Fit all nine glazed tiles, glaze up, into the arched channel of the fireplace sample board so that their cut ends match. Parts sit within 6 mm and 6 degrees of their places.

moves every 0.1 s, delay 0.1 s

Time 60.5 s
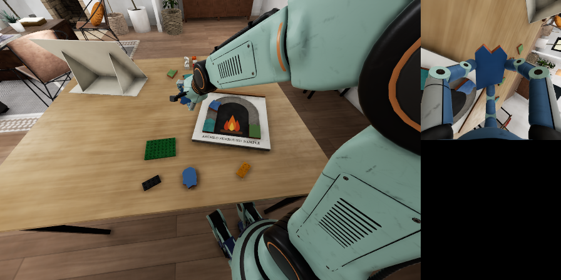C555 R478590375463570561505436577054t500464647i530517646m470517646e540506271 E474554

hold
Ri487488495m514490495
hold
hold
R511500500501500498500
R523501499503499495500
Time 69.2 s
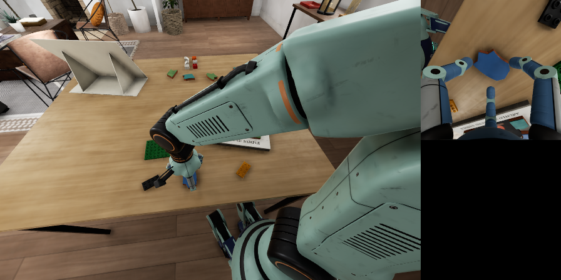C555 R481620299500600500464500593071t500457647i538522646m462521647e542505269 E474554

R500510500
R500504500
hold
hold
Rt500505500i496498500m504498500
hold
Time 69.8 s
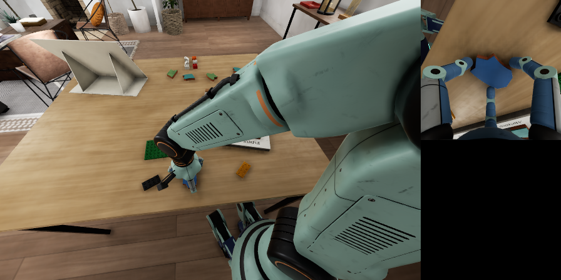C555 R481624299500600500464500593071t500457647i538522646m462521647e541505270 E474554

Rt500505500i496498500m504498500
Rt500505500i496498500m504498500
Rt500505500i496498500m504498500
Rt500501500i496498500m504497500
Rt500499500i496498500m501499500
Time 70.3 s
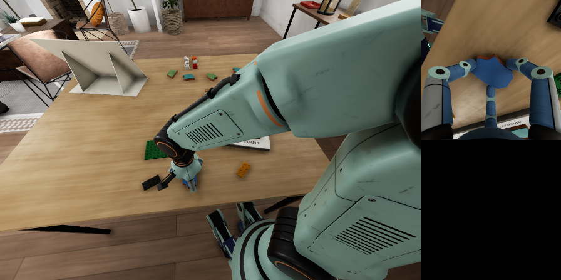C555 R481624299500600500464500593057t500463647i531518647m468518647e541505270 E474554

Rt500504499m504498499
Rt500510497i490494497m511494496
Rt500515496i484491494m517491494
Rt500514496i483490494m517490494
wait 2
R500488501500499500500m517491494
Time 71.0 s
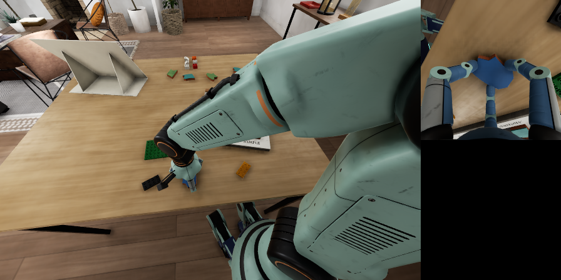C555 R481624299500600500464500593053t500467646i530518646m469517646e541505270 E474554

R500475504501498500500
R501465514503496503500
R502460525506495506500
R505464534510496512500
R506473538513499518500
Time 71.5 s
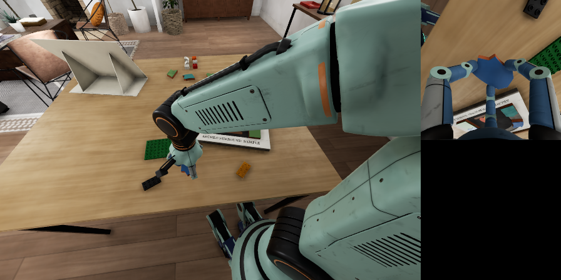C555 R482605311485598511459484590053t500467646i530518646m470517646e552503262 E474554

R508481539516501520500
R509488537519501518500
R512490538523498513500i483491494m517492494
R516491539525496507500
R522493539523493499500
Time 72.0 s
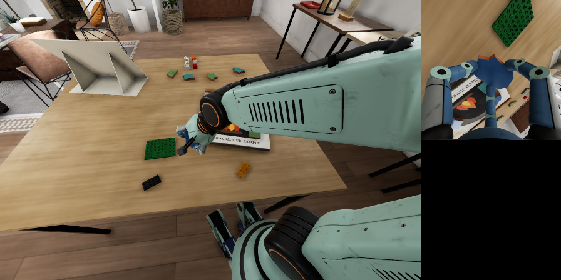C555 R486599331462583541465446577053t500467646i530518646m470517646e558503248 E474554

R527494538520492492500
R533495537518492487500
R536496535515491484500
R535498536512491481500
R533499539510491480500
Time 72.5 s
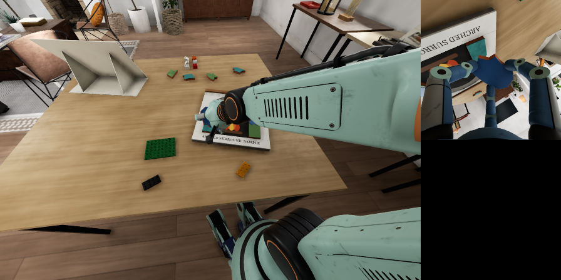C555 R503596352472575560440437550053t500467646i530518646m470517646e552503247 E474554

R529500543508489480500
R526501545507489480500
R524502546506489480500i483492494m517493495
R524503547505488480500
R523505546500487480500
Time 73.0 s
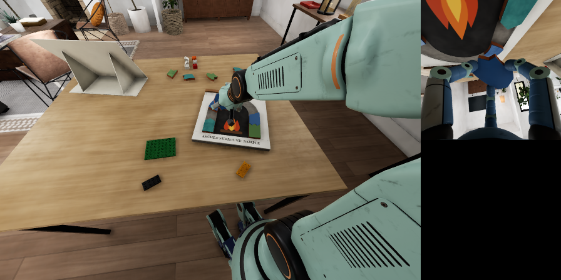C555 R517596376486575565412460527053t500467646i530518646m470518646e543504263 E474554

R521505544494488481500
R518505539488490484500
R516505535483492486500
R514506531480493489500
R512507530478493491500
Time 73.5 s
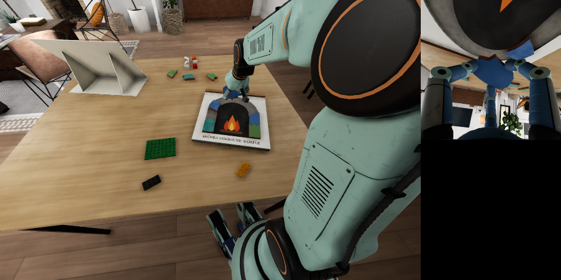C555 R526599396498591542401492514053t500467646i530518646m470518646e539512289 E474554

R512509528479494495500
R512512527479495497500
R511516525481494499500
R510522523483492500500
R507524516489493501500
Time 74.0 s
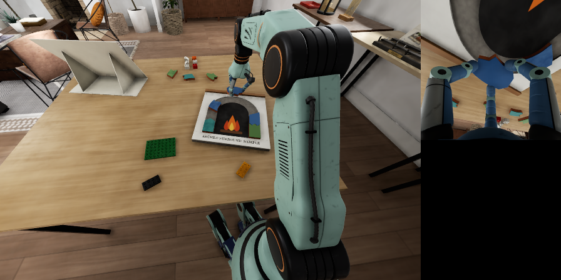C555 R533609409501600503400500501053t500467646i530518646m470518646e540534319 E474554

R503523509495495501500m518493494
R501513503499497500500
hold
hold
hold
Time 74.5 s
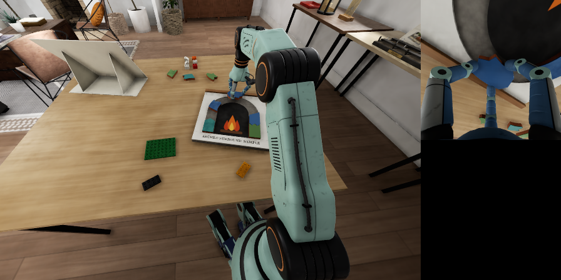C555 R533614411500600500400500497053t500468646i530518646m470518646e540540325 E474554

R501501500500500501500
R502503500500500502500
R502508500i482492494
R501511500
R500510500
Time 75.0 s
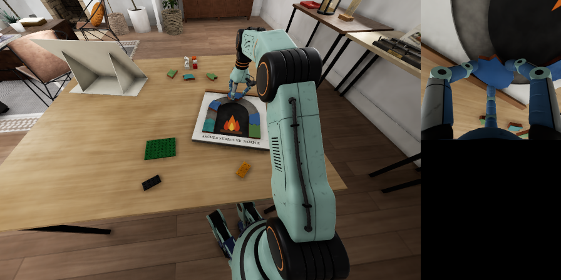C555 R534617411498600500400498497053t500468646i530519646m470518646e541541325 E474554

R500508500
R500506500
R500503500
hold
R500500500
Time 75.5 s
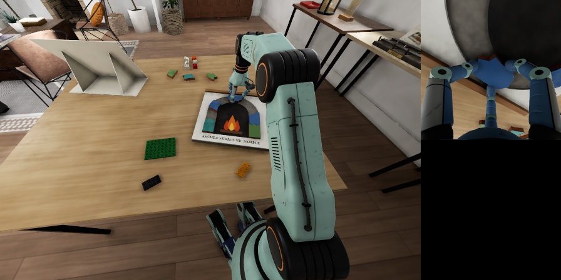C555 R534620411498600500400498497055t500466646i531519646m469519647e541541325 E474554

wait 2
Rt500506499i491496498m510497498
Rt500499500i499500500m501500500
Rt500498500i502501500m498501500
Rt500496500i503502500m497502500
Ri503502500m497502500
hold
Rm497501500
Rm497501500
R500495500m496502500
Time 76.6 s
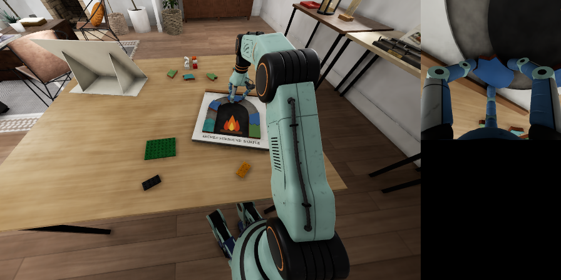C555 R534620411498600500400498497061t500463646i534521646m467520646e541541325 E474554

R501485499
R504474497503499499500t500487500i510505500m489506500
R508468493509497498500t500482500i513507500m487507500
R511468490514495496500m490505500
R513473487518493494500i506503500
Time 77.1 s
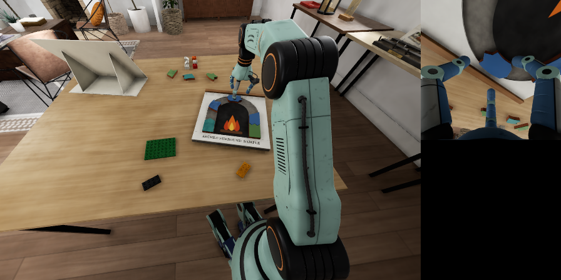C555 R537607409501599512400502493090t500447647i545527647m454527646e541530315 E474554

R514480487521493494500
R515484486522494495500
R516486485522495496500i501500500
R516487485522496496500
R518487484521497496500
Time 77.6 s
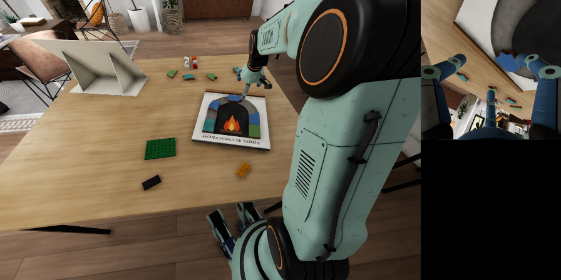C555 R546598402506586551402515486094t500445646i547528647m453527646e542512289 E474554

R519487483520497496500
R519488484516498496500
R518489485510500496500
R513492490505501497500
R507497496
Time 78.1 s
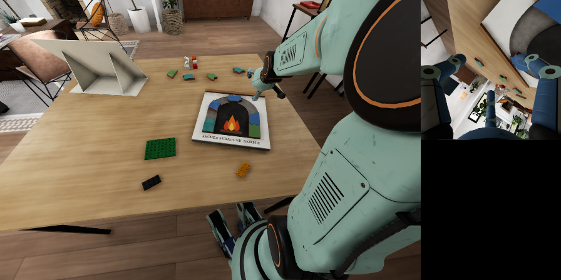C555 R555591395510570571404525489094t500445646i547528647m453527646e542506274 E474554

hold
R500500501
hold
hold
B498500503
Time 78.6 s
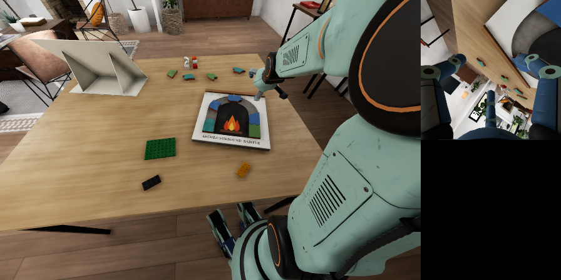C555 R556591395510570571404525489094t500445646i547528647m453527646e542506274 E474554

B492498511
B483495523
B473491535
B464489547
B458486556
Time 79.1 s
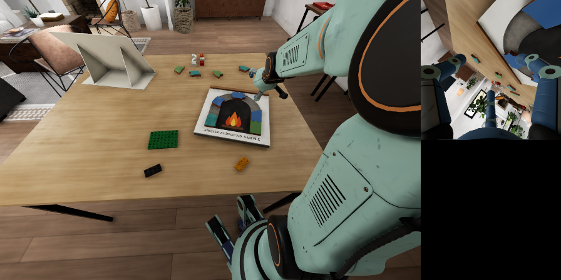C555 R556591395511570571404526489094t500445646i547528647m453527646e542506273 E474555

B453484563
B448482570
B444481575
B443480577
B444480576
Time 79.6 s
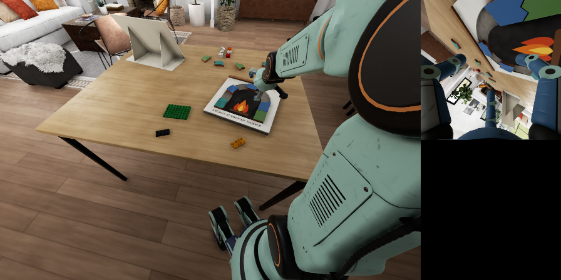C555 R556591395511570571404526489094t500445646i547528647m453527646e542506274 E474554

B446481573
B448482570
B452484566
B457486558
B465488547
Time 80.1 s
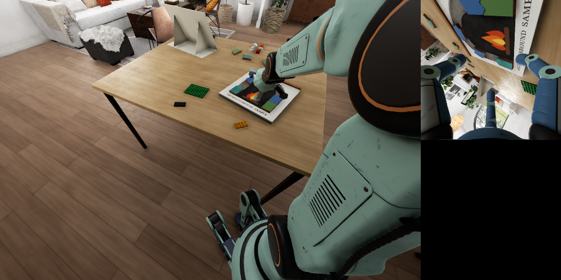C554 R556591395511569571404526489094t500445646i547528647m453527646e542506274 E474554

B472491537
B481494526
B490497514
B496499506
B495497506
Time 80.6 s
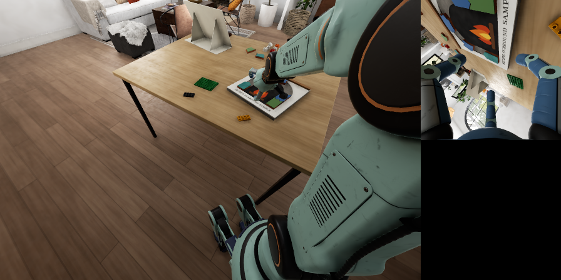C555 R556591395510570571404525489094t500445646i547528647m453527646e542506274 E474554

B490492514
B484486523
B479481530
B474477537
B469474544
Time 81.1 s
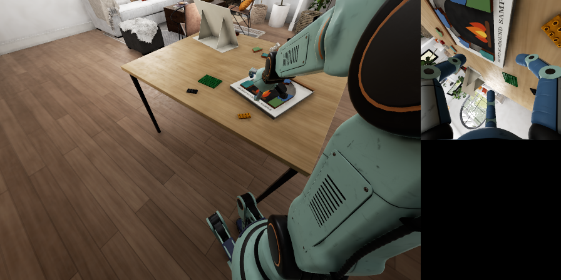C555 R556591395511570571404526489094t500445646i547528647m453527646e541506275 E474555

B466470549
B463467554
B461465557
R500500500 B459463560
B457460564
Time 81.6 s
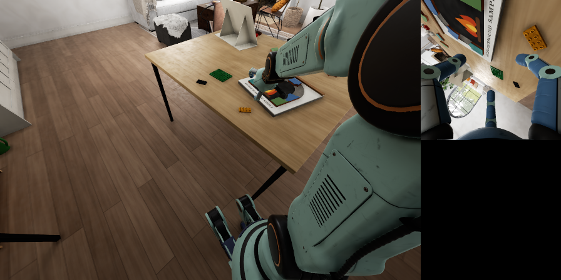C555 R556591395511570571404526489094t500445646i547528647m453527646e542506274 E474554

B456459566
B457459565
B457460564
B458461563
B460463559
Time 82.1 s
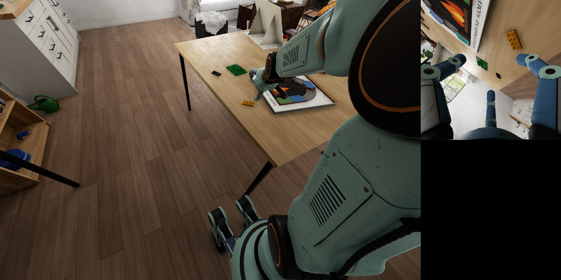C554 R556591395510570571404525489094t500445646i547528647m453527646e541506274 E474554

B462465556
B465469551
B468472547
B472475542
B476478536
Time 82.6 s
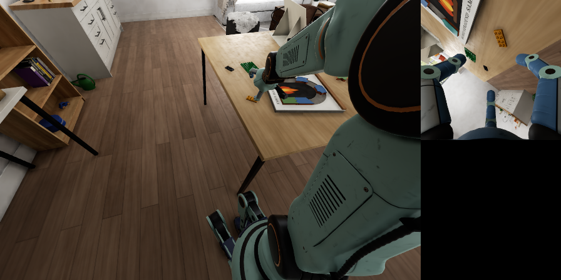C555 R556591395511570571404526489094t500445646i547528647m453527646e542506274 E474554

B481483528
B485488520
B491493512
B496497505
hold
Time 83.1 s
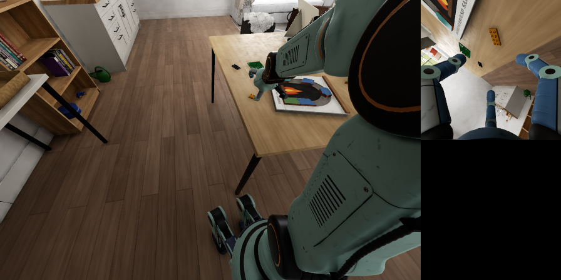C555 R556591395510570571404525489094t500445646i547528647m453527646e542506274 E474554

B500499500
B499497500
B499495500
B498494500
B498493500
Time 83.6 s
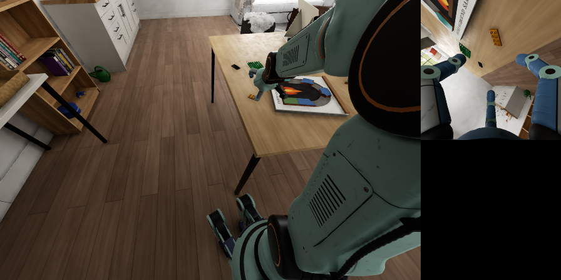C555 R556591395510570571404525489094t500445646i547528647m453527646e542506274 E474554

B497491500
B497490500
B497489500
B496488500
B496487500
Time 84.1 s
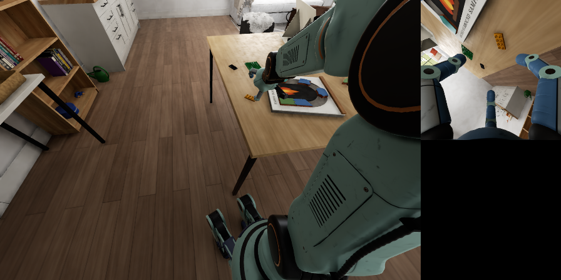C555 R556591395510570571404526489094t500445646i547528647m453527646e542506274 E474554

B496485499
B495484499
B495483500
B494481500
B494480500
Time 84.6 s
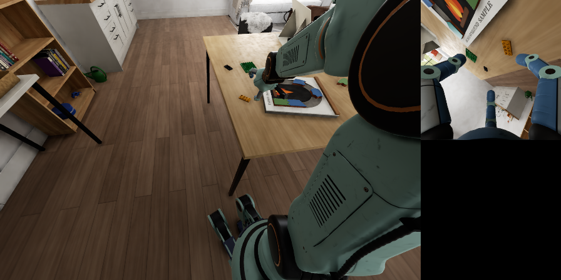C555 R556591395510570571404526489094t500445646i547528647m453527646e542506274 E474554

B494480500
B494479500
B493477499
B493476499
B493475500
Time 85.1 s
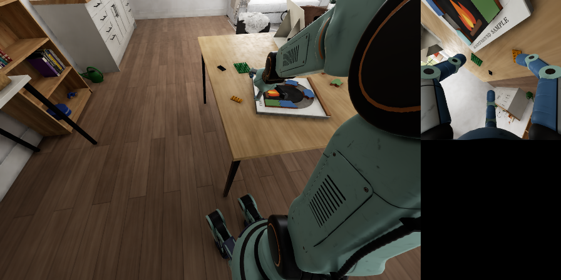C555 R556591395510570571404525489094t500445646i547528647m453527646e542506274 E474554

B493474500
B492473499
B491472499
B491471500
B491470500
